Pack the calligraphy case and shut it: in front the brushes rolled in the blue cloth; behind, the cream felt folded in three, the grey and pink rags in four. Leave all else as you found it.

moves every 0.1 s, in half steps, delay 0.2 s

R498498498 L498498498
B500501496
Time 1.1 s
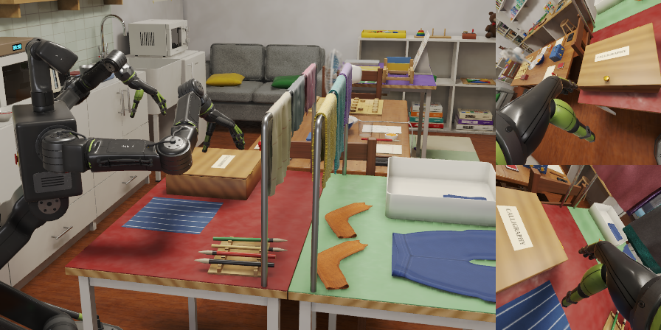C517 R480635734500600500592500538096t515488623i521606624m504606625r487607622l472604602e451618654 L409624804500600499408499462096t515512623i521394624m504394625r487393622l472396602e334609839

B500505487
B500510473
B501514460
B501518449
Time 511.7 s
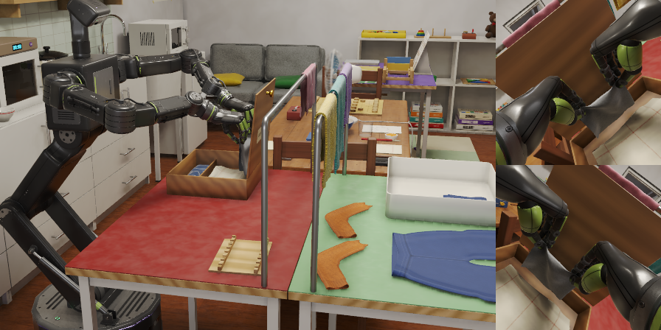C517 R495639773536592512593463507000t517531624i520546624m504546625r488547621l472549609e403603707 L499640797528592473420538546000t515464625i521450626m503450626r488453621l473451609e441587892

R477504504502500511500 L479504505503500509500e498484498
R486510502501500508500 L487508504501500508500
R492516501501500506500 L491516503501500506500
R494528499 L496528501
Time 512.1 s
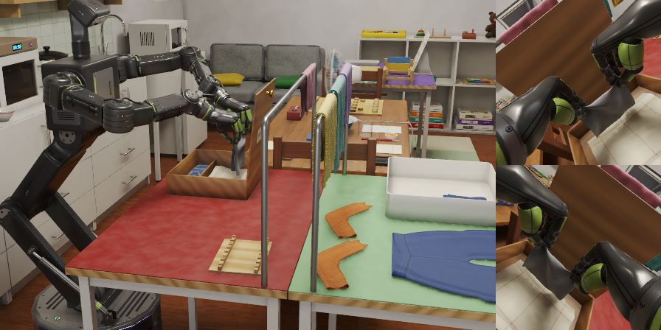C517 R489640775530594513595469506000t517531624i520546624m504546625r488547621l472549609e403603706 L494642798521594475417531547000t515464625i521450626m503450626r488453621l473451609e440584892

R496542499 L498542502502500502500
R496546499500500502500 L498544502
R494540501 L494540501
R484532501502500502500 L485532504502500502500
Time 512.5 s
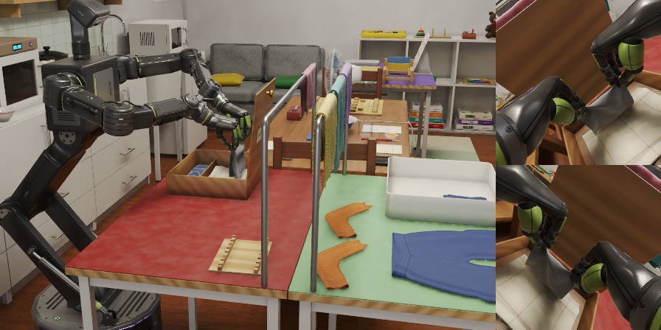C517 R489648775528595514596471506000t517531624i520546624m504546625r488547621l472549609e403607707 L493650798519595475416529547000t515464625i521450626m503450626r488453621l473451609e441589892

R473526504501500504500 L475526506501500504500
R465526506501500506500 L466524509501500506500
R460528508501500506500 L462528512501500506500e496510510
R458536509501500506500 L460536512501500506500
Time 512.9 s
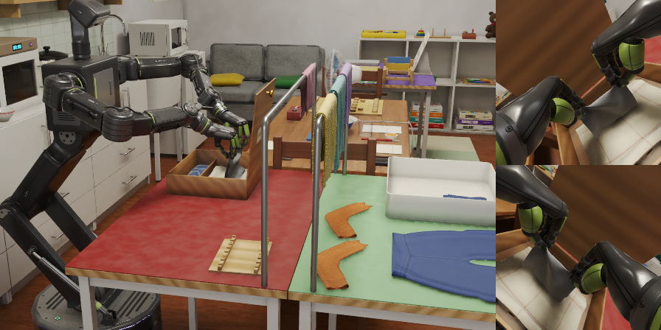C517 R485654776526596515596473506000t517531624i520546624m504546625r488547621l472549609e401611706 L489656799517596476416526547000t515464625i521450626m503450626r488453621l473451609e441593893

R458540509501500506500 L460540512503500507500
R462538508501500506500 L464540510503500507500
R467534505501500506500 L468536509501500506500
R471530503501498506500 L472532508501500506500
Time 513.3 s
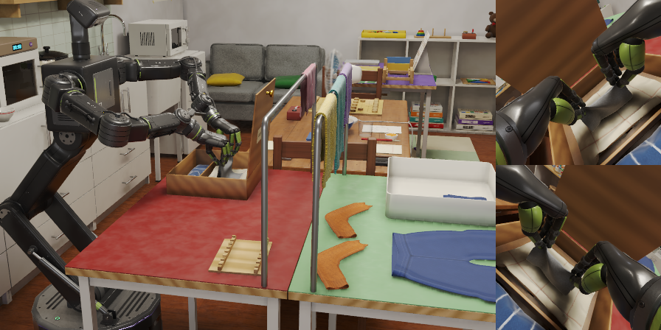C517 R476663778521597516597478506000t517531624i520546624m504546625r488547621l472549609e399615705 L481664801512597477415521548000t515464625i521450626m503450626r488453621l473451609e440597895

R475526504501500506500 L477526506501500504500
R481522503501500506500 L481522505501500504500
R486516502501500504500 L487516506501500504500
R490510500 L491510505
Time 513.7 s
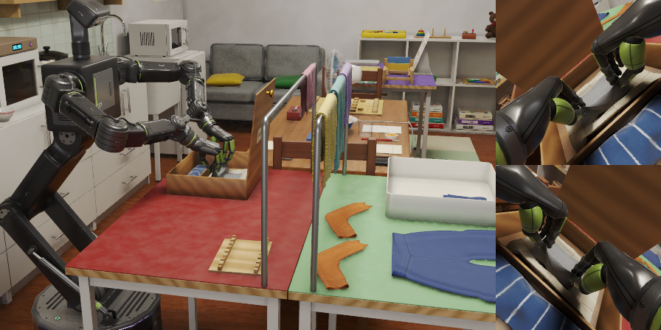C517 R471669779517597516598482505000t517531624i520546624m504546625r488547621l472549609e397618705 L475670802508597478414518548000t515464625i521450626m503450626r488453621l473451609e439601896

R494506501500500502500 L495506503502500500500
L498502502502500500500
hold
hold
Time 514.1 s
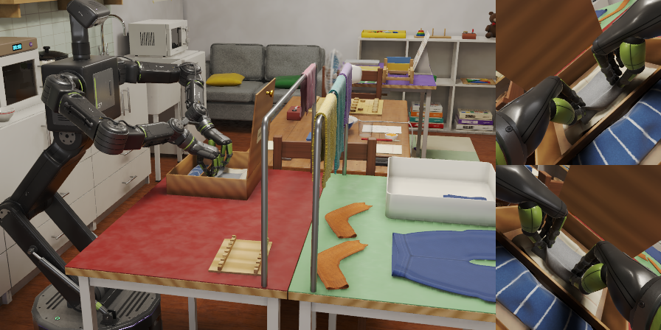C517 R469672779515597517599484505000t517531624i520546624m504546625r488547621l472549609e397619705 L473673803506597478414516548000t515464625i521450626m503450626r488453621l473451609e439602896

R500494498 L502494502e503490494
R503492496500500498500 L504490501500500498500
R509486495501500496500 L511484498499500496500
R515480494499500496500 L517480497499500494500
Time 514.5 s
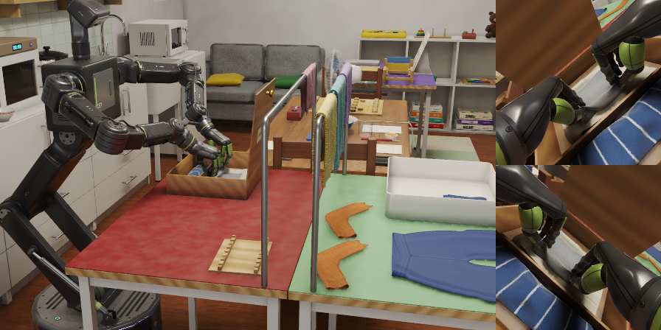C517 R469671779515597517599484505000t517531624i520546624m504546625r488547621l472549609e397619705 L474672803506597478414516548000t515464625i521450626m503450626r488453621l473451609e439601895

R521470493499498494500 L523472498499500494500
R525464494499500494500 L525466496499498494500
R532458491499500494500 L532458493499498494500
R536452490497500491500 L536452492499500494500
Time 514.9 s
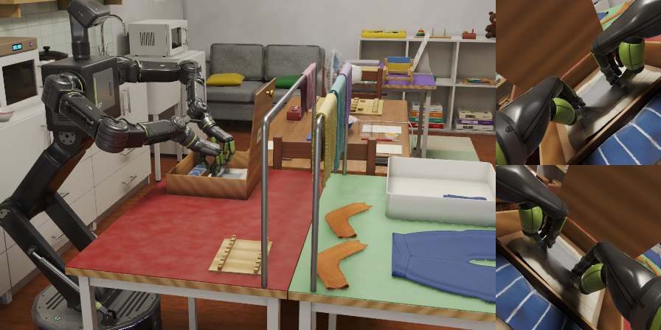C517 R473667778518597517598481506000t517531624i520546624m504546625r488547621l472549609e398616705 L478668802509597477414519548000t515464625i521450626m503450626r488453621l473451609e440599895

R540446488497500491500 L542444491497500491500e506468491
R542444489497500491500 L542442491497500491500e504466488
R542440489499500492500 L542442493499500492500e504464486
R540442490499500494500 L538444492499500494500
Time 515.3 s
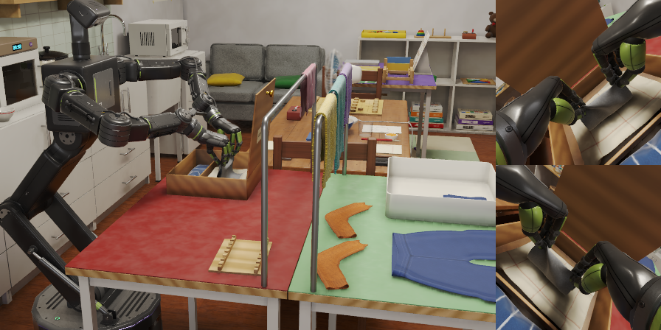C517 R482657776523596515597476506000t517531624i520546624m504546625r488547621l472549609e401611706 L486658799514596476415524547000t515464625i521450626m503450626r488453621l473451609e441592893

R532450491499500496500 L532450493499500494500
R523460494499500496500 L523458496
R515464494499500496500 L517464497499500496500
R511470496 L512468498
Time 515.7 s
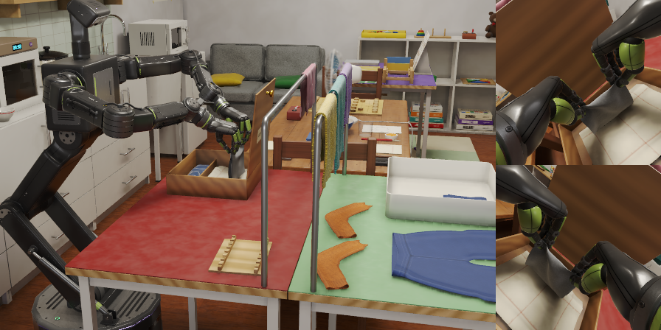C517 R490647774527595515596472506000t517531624i520546624m504546625r488547621l472549609e403606707 L494648798518595476416528547000t515464625i521450626m503450626r488453621l473451609e441587891

R509476497 L506478499
R504482499500500498500 L504484501500500498500
hold
R500492500498500498500 L502492502500500498500
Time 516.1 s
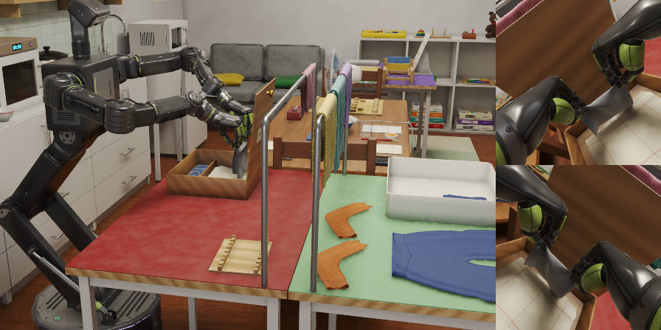C517 R492642774528595514596471506000t517531624i520546624m504546625r488547621l472549609e404603707 L497643797519595475417529547000t515464625i521450626m503450626r488453621l473451609e441585891

hold
hold
hold
hold
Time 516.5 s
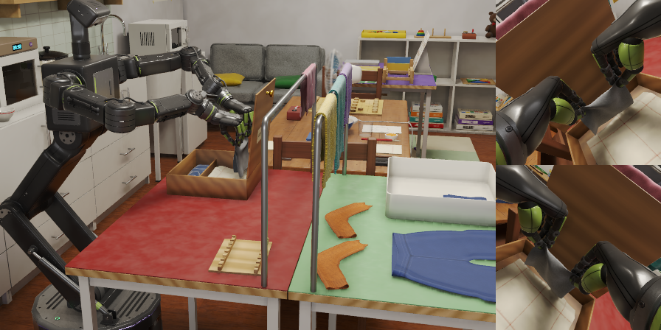C517 R492641774529595514595470506000t517531624i520546624m504546625r488547621l472549609e404603707 L497642797520595475417530547000t515464625i521450626m503450626r488453621l473451609e441584891

hold
R498502498 L498502502
R498508498 L498506502
R498514500 L498512502
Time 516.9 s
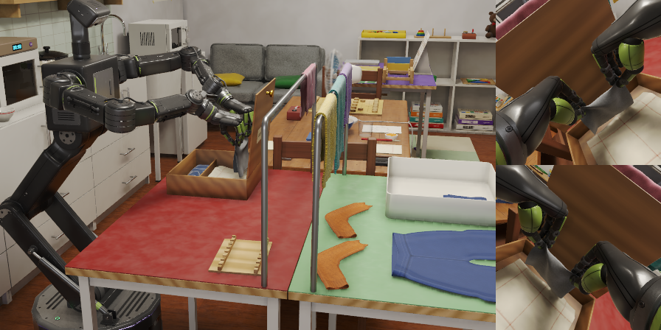C517 R492641774529595514595470506000t517531624i520546624m504546625r488547621l472549609e404603707 L497642797520595475417530547000t515464625i521450626m503450626r488453621l473451609e441585891

R496518499 L498518502
R496522499 L498524502
R496524499502500500500 L498524502
R494528501 L493526503
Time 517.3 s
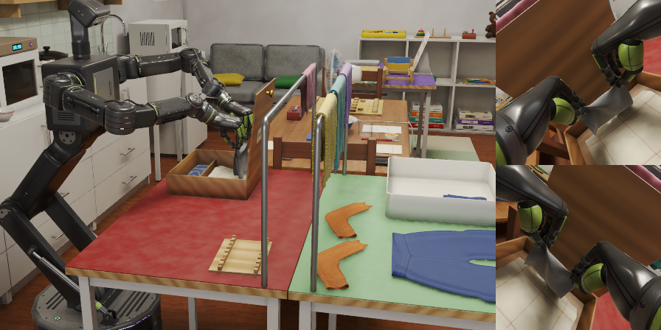C517 R492645774529595514595470506000t517531624i520546624m504546625r488547621l472549609e404606707 L496647797520595475417530547000t515464625i521450626m503450626r488453621l473451609e441588890

R489528502500500502500 L491528503500500502500e500512500
R479526505499498504500e496508497 L483528505499500504500
R469526505501498504500 L470526507501500504500
R462522508501500504500 L460526510501498504500
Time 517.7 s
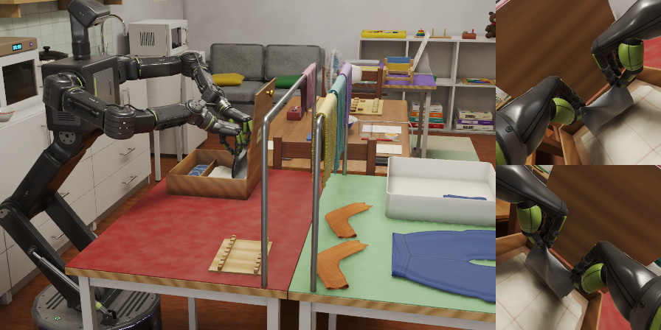C517 R491651774528595514596471506000t517531624i520546624m504546625r488547621l472549609e403609707 L495653797519595475417529547000t515464625i521450626m503450626r488453621l473451609e441591891

R454532511501500506500 L453532513503498507500
R452534510501500506500 L453536513503500507500
R452540510503500509500 L454540511501502506500
R456540509503500509500 L458540509501500506500
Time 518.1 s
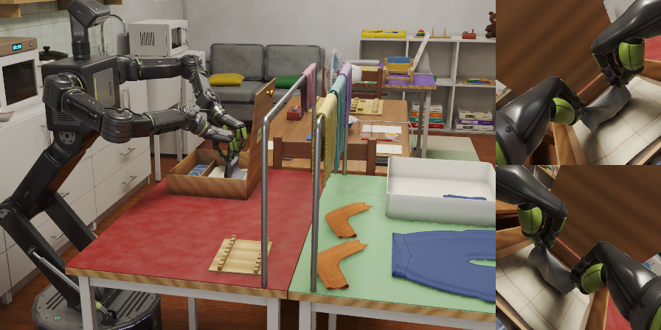C517 R482658776524596515597475506000t517531624i520546624m504546625r488547621l472549609e400612705 L486659800515596476415525547000t515464625i521450626m503450626r488453621l473451609e440595894

R463536506501500506500 L464536508501500506500
R471530505501500506500 L470532507503500507500
R475526506501500506500 L475528506503500507500
R479520505501500504500 L481520505501500504500e500504498
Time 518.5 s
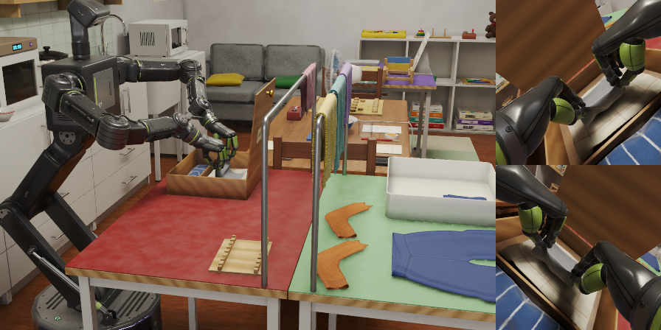C517 R473667778519597517598480506000t517531624i520546624m504546625r488547621l472549609e398617704 L478668801510597477414520547000t515464625i521450626m503450626r488453621l473451609e439600895

R484516501501500504500 L485516504501500504500
R490508500 L491508503
R494504501 L496506501
L498502502
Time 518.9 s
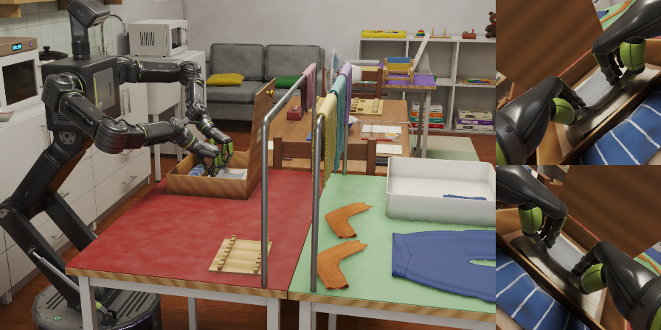C517 R469671779515597518599484505000t517531624i520546624m504546625r488547621l472549609e397618704 L474672802506597478413516547000t515464625i521450626m503450626r488453621l473451609e439601895

R498500500
L498496502500500500500
hold
Li499510496
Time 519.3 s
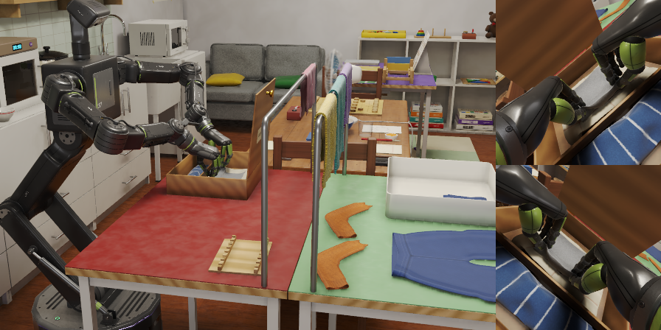C517 R469672779515597518599484505000t517531624i520546624m504546625r488547621l472549609e397619704 L473673802506597478413516547000t515464625i521450626m503450626r488453621l473451609e439602895

R496498499t500510498i501497499m500501499r500503500l500503500 L498498502t501486495i499506497m501501498r500497501l499497500
R494498501t499505500i501507501m500509500r500508500l499508500 L496500501t501494498i500498499m501496499r500493500l499493500
R494498501t498501501i501514502m500513501r500513501l500513500 Lt500503500i500490500m501489500r500487501l499485501
R494498501t498500501i500514501m500512501r500511500l500508500 L494498501t500503500i500492500m500492500r500492500l500493500
R494496501t499497500i500515500m500509500r500508500l501507500 L492496501t500507501i500490500m500491501r500491500l501494500
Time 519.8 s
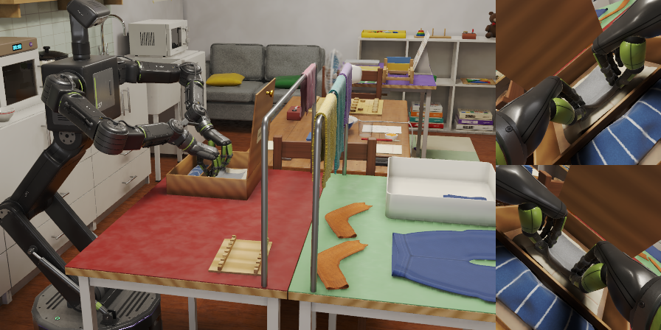C517 R469672779515597517599484505007t515534624i521554626m504556625r488557622l472559609e396619704 L473673803506597478413516547005t515464624i521444625m504443625r488443622l471440610e439602896

R493496503t500498500i500507499r500504500l500505500 L492494501t500505500m500495500r500494499l501495499
R491494503t500498500m500503500r500503500l500505500 L492494501i500497500m500497500
R487492504t500497500m500502500r500503500l500504500 L489494502t500503500i500498500m500498500r500497500l500496500
R485490504t500498500i500501500l500502500 L485490504m500499500
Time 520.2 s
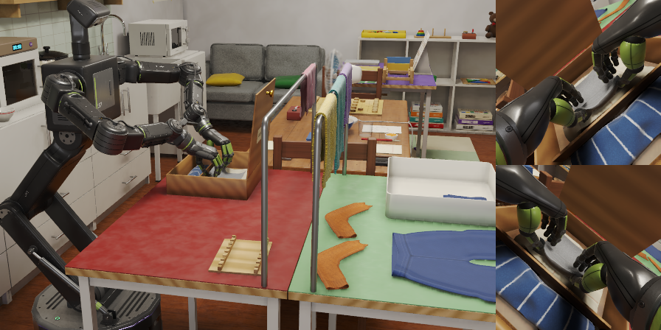C517 R467672780515597518599484505017t515531624i521564625m504563625r488563622l472565609e396619704 L472673803506597478413516547018t515469624i521437625m504437625r488437621l473435609e439602896

R483486503t500497500i500503500m500503500r500503500l500503500 L481486503t500503500i500497500m500497500r500497500l500497500
R483478503 L481478503
R483470503t500495500i500505500m500505500r500505500l500505500 L483470503t500505500i500496500m500495500r500495500l500495500
R488458502 L487458504
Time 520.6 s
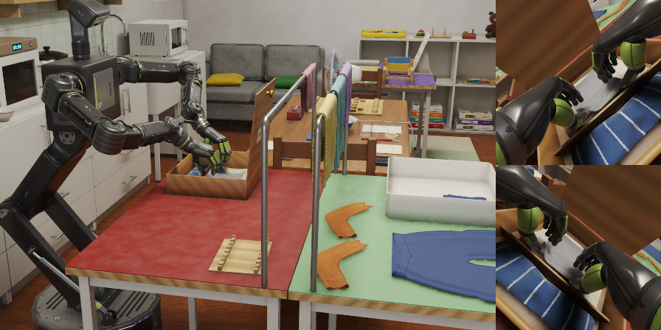C517 R464669780515597518599484505022t515528624i521566625m504566625r488566622l473568609e395618703 L469670804506597478413516547023t515472624i521434625m504434625r488434621l473432609e438601898

R491444503t500494500i500505500m500505500r500505500l500505500 L489446502t500505500i500495500m500495500r500495500l500495500e499464508
R498432502m500504500r500504500 L498432500t500504500i500496500e501452506
R504428499t500495500i500504500m500505500r500504500l500504500e507476497 L505426497t500505500i500495500m500496500r500496500l500495500e500448502
R509434497r500503500l500503500e511462498 L509432497m500497500r500497500l500497500
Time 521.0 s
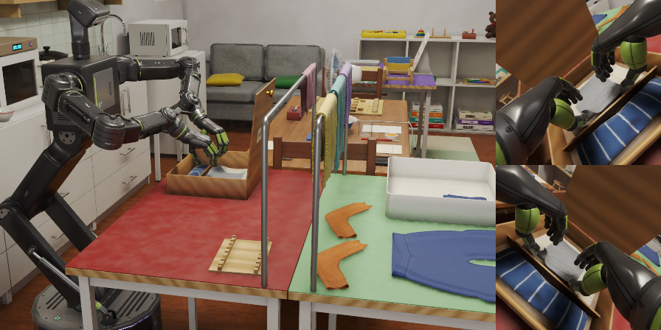C517 R463656781515597518599484505035t515522624i521572625m504572625r487573622l473574609e396612702 L467657804506597478413516547035t515478624i521428625m504428625r488428621l473426609e438594900

R511446498 L509446497
R508466499 L506468499
L500488498
L498498500
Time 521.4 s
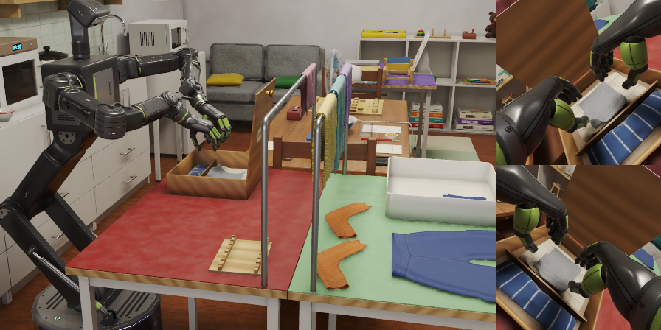C517 R465647780515597518599484505040t515520624i521574625m504575625r487575622l473577609e398606701 L469648804506597478413516547040t515481624i521426625m504426625r488425621l473423609e437586900

hold
hold
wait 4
L500502500501498504500
L504506499503496509500t500499500m500501500r500501500
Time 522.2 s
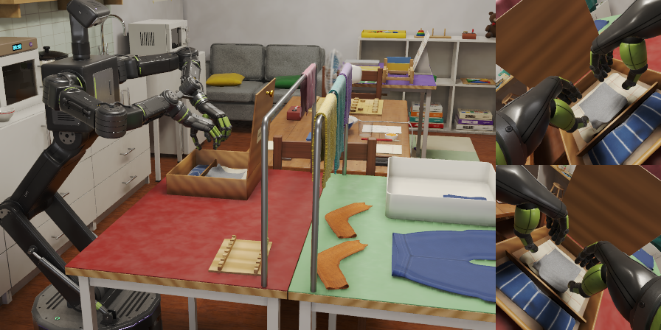C517 R465647780515597518599484505040t515519624i521574625m504575625r487575622l473577609e398606701 L469648804506597478413516547040t515481624i521426625m504426625r488425621l473423609e437586900

L507512495502496512500
L509516493503494517500t500498500l500501500
L509524493505492519500t500499500i500501500
L509528493505490519500r500501500
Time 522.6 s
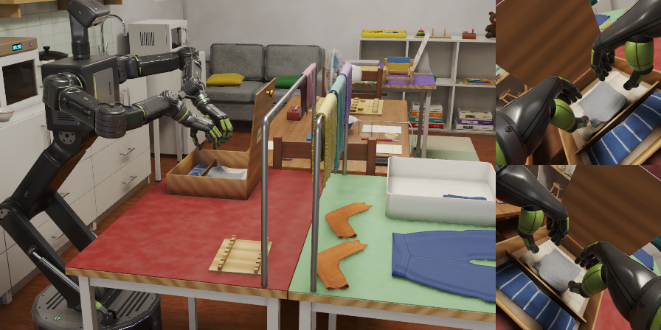C517 R465647780515597518599484505040t515519624i521574625m504575625r487575622l473577609e398606701 L471650803499598480411509545039t515480624i521426625m504426625r488426621l473423609e439586897

L507534495505490521500m500501500l500501500
L507536497505492521500t500499500e510506473
R498498502 L504540499505494519500i500501500e511510471
L502542498505494519500e510512473
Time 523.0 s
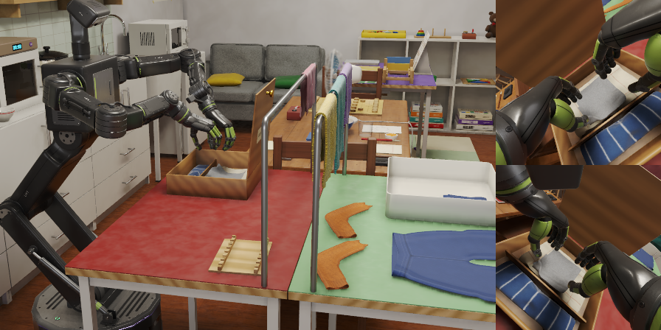C517 R465647780515597518599484505040t515519624i521574625m504575625r487575622l473577609e398606701 L473659802484597483408491538037t515479624i521427625m504427625r488427621l473425609e441588892

L502542500505496519500e508516477
L500540500503500517500
L498532500502500511500
R498494500500500500500 L498516500501500506500
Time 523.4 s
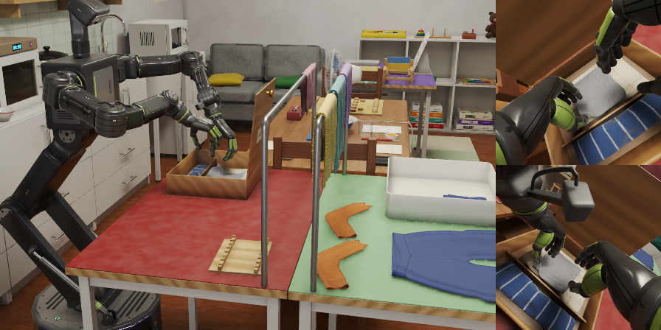C517 R465647780515597518599484505040t515519624i521574625m504575625r487575622l473577609e398606702 L473668802470594486409476535036t515478624i521428625m504428625r488427621l473425609e443591887

L489512502
L481508505
L477504506
L477502506
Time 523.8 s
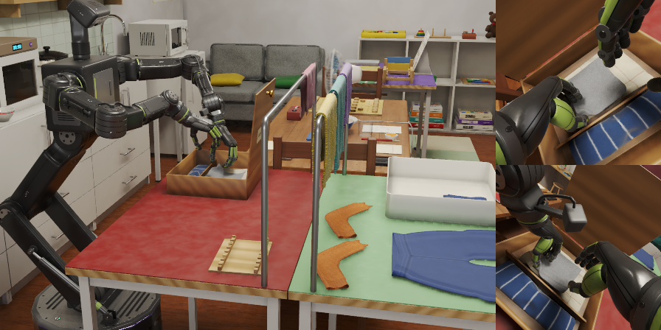C517 R465647780515597518599484505040t515519624i521574625m504575625r487575622l473577609e398606701 L471672802467594487410474535036t515478624i521428625m504428625r488427621l473425609e443593886

L477500506
L475498506
L477498506
L477498506
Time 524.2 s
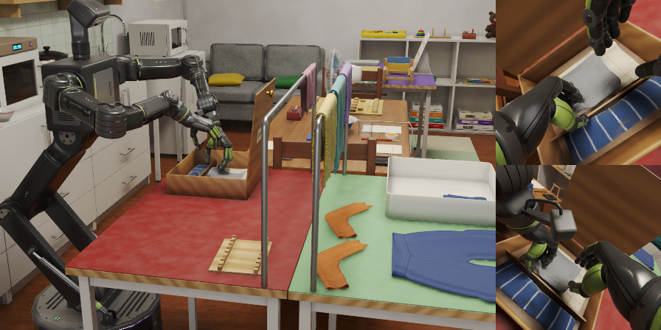C517 R465647780515597518599484505040t515519624i521574625m504575625r487575622l473577609e398606701 L467672803467594487410474535036t515478624i521428625m504428625r488427621l473425609e442593889

L475496506
L477494504
L483488503500500498500
L488480502499500496500e499488506
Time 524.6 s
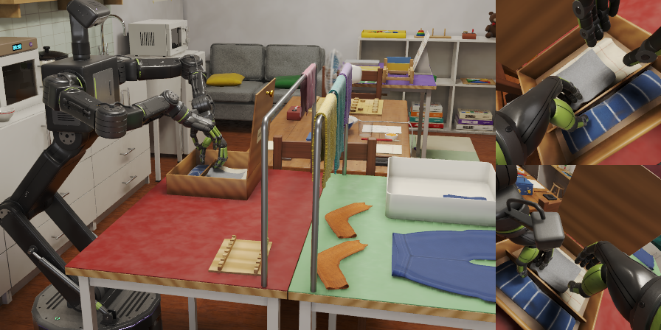C517 R465647780515597518599484505040t515519624i521574625m504575625r487575622l473577609e398606701 L461672805467594487410474535036t515478624i521428625m504427625r488427621l473425609e441593891

L491470503497500491500e495480507
L493462503498500489500
L495460507498500488500
L505450507497500483500
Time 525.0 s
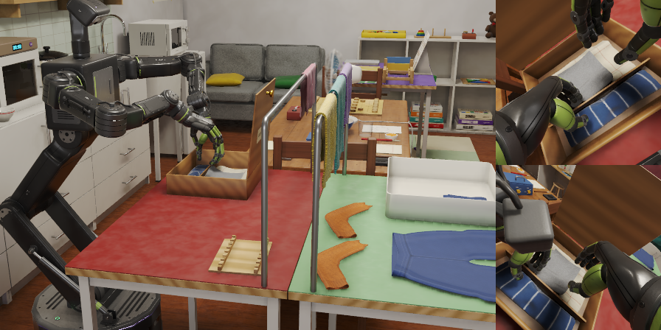C517 R465648780514597518599485505040t515519624i521574625m504575625r487575622l473577609e398607701 L459667805472595486409479535036t515478624i521428625m504427625r488427621l473425609e440590893

L508458511497500483500
L512456512497500483500
L516462513496500485500
L518468513496500487500
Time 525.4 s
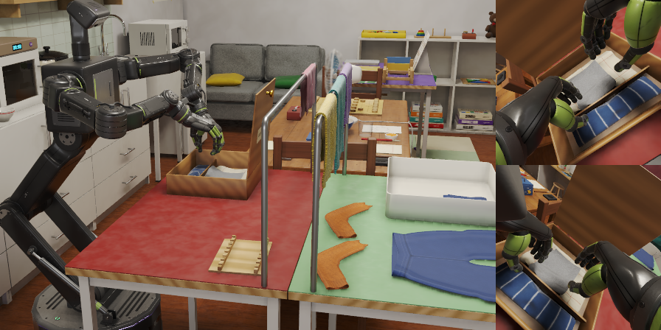C517 R465647780515597518599484505040t515519624i521574625m504575625r487575622l473577609e398606701 L462657807484597483407491536036t515478624i521428625m504427625r488427621l473425609e438586898

L515476510497500491500
L509484506499500494500
L504492503
hold
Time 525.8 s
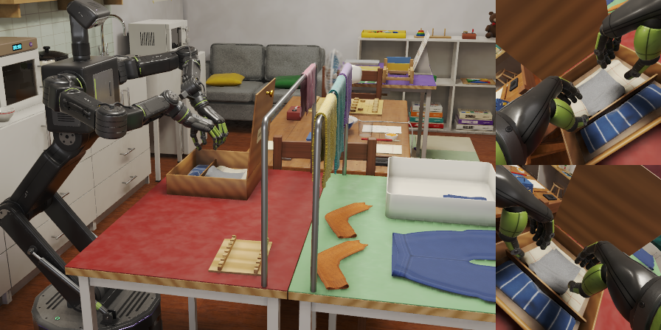C517 R465647780515597518599484505040t515519624i521574625m504575625r487575622l473577609e398606701 L466652809491598481407498536036t515478624i521428625m504427625r488427621l473425609e436585901

hold
R498480500500500498500 L500480500498500498500t500501500i500499500m500499500r500499500l500499500
R498460498499502496500t500498500i500502500m500501500r500502500l500502500 L502458500499500494500t500503500i500498500m500498500r500498500l500498500e495476503
R501442494499506494500 L506438503498498489500e491464507
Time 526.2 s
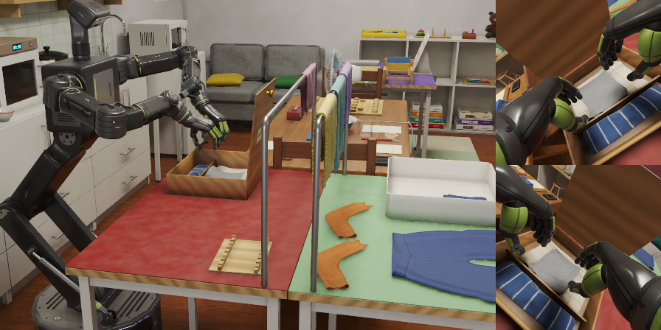C517 R465646780515597518599484505040t515519624i521574625m504575625r487575622l473577609e398606701 L466650809492598481407500536036t515478624i521428625m504427625r488427621l473425609e436585902

R503430492499506494500t500497500i500503500m500503500r500503500l500503500 L510426504498498488500t500503500i500497500m500497500r500497500l500497500e491468509
R508422491497506493500m500502500 L514416502498498486500t500502500e489468508
R512416490497506491500t500498500i500502500m500502500r500502500l500502500 L518410501496498485500t500503500i500497500m500497500r500497500l500497500e487464506
R514416490499508492500 L520410499496498485500
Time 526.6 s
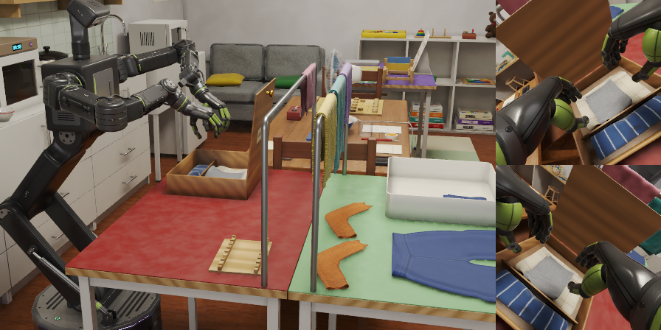C517 R467629779521597515598478501046t515517624i521577625m504577625r487578622l473580609e399598701 L470633810503598479407510534043t515482624i521424625m504424625r488423621l473421609e434577903

R516416490500508490500m500501500 L520410499497498483500t500502500i500498500m500498500r500498500
R518420491498506489500 L522414500497498483500
R520420491497506491500 L525418498497498483500
R524420492499508492500 L527418496496496485500e493470495
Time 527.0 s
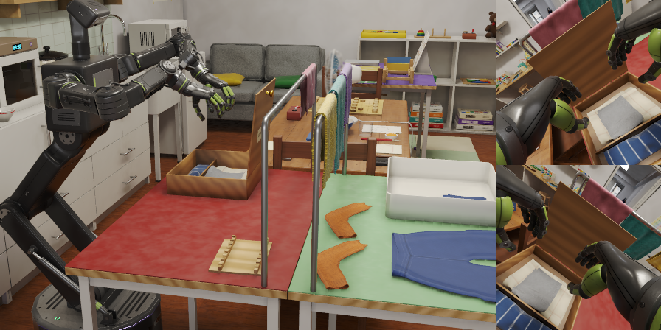C517 R470614777528595514596472497047t514516624i521578625m504578625r487579622l473581609e400590702 L475616810514596477408521532047t515484624i521422625m504422625r487421621l473420609e431571905

R527420494500508490500 L529416497496496487500e493468491
R530418491500506488500 L533414497496496487500e496474489
R534418489500506488500 L537414496496496487500e496474487
R540420490500506490500 L537418494496496489500
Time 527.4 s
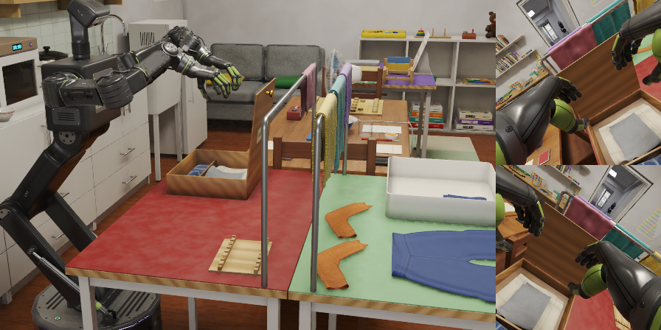C517 R477596775535593512594466492047t514516624i521578625m504578625r487579622l473581609e402582705 L483599809524594475410531529048t515484624i521422625m504422625r487421621l473420609e430565903

R544424489500508490500 L542420493496496487500
R547432487500508488500 L546430493496496487500
R549442488500506488500 L546440491494496487500
R551456488502506490500 L548454490496496489500
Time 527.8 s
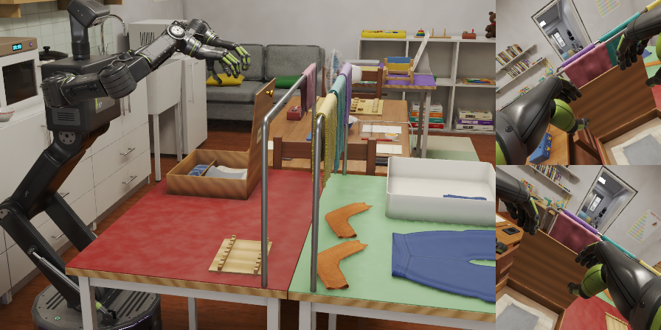C517 R487580773543590510590459487047t514516624i521578625m504578625r487579622l473581609e405575711 L493582808533590473412540526048t515484624i521422625m504422626r487421621l473420609e430560899

R551468488502504490500 L549468488496498489500e511492471
R553478486500504490500 L553476486495498491500
R555482485499502492500 L555480487497498491500
R559484485499502494500 L559484483497498493500
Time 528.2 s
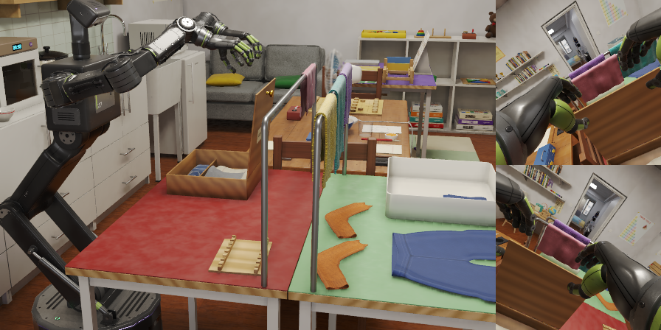C517 R499573770549587508587453484047t514516624i521578625m504578625r487579622l473581609e407573716 L505574805540587471415547522048t515484624i521422625m504422626r487421621l473420609e432559893

R561486484499502492500 L561486484497496493500
R563488484499502492500 L565486484497496493500
R566490482499502492500 L565488484497498493500e517506446
R559490485 L559492485499498494500
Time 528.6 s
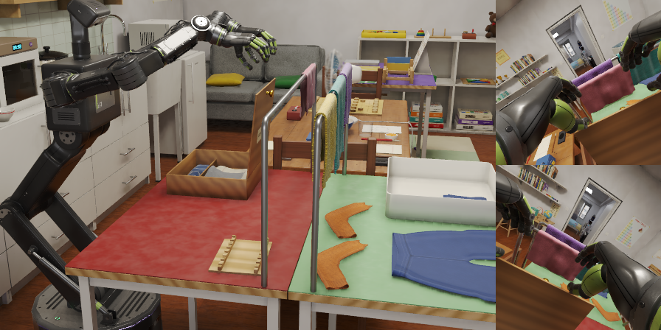C517 R515570766553585507584449483047t514516624i521578625m504578625r487579622l473581609e411572723 L521571801545584470416551520048t515484624i521422625m504422625r487421621l473420609e436560884

R551494488501500494500 L549494488499498496500
R536494492501500494500 L536496490499498496500
R523498494 L523498494
L509498497
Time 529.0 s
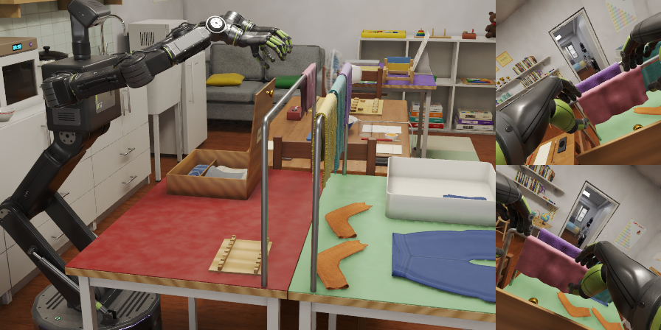C517 R526569764555583507583447483047t514516624i521578625m504578625r487579622l473581609e415572731 L531570799547583470417553519048t515484624i521422625m504422625r487421621l473420609e439562874

R498496498 L500496500498500498500
R496496499
hold
L496498499
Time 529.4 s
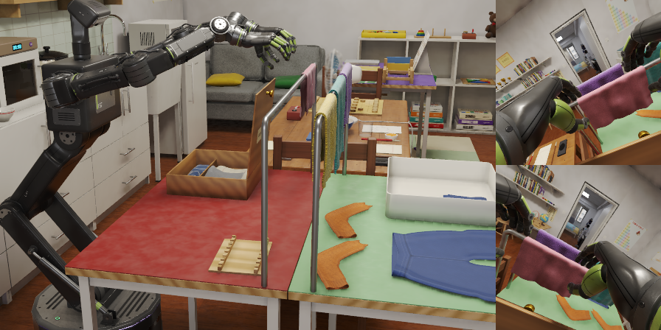C517 R527569764556583507582446482047t514516624i521578625m504578625r487579622l473581609e415572733 L533570799548582470418555518048t515484624i521422625m504422626r487421621l473420609e439562873

hold
B503500500
B513498500
B525496499
B532494498
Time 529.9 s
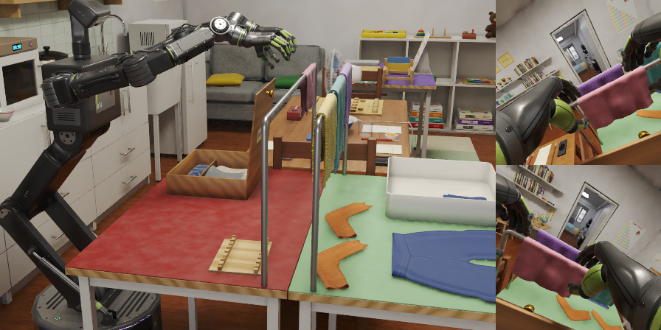C517 R527569763556582507582446482047t514516624i521578625m504578625r487579622l473581609e418572732 L533570799548582470418555518048t515484624i521422625m504422625r487421621l473420609e441562872

B533494497
B528495498
B516497499
hold
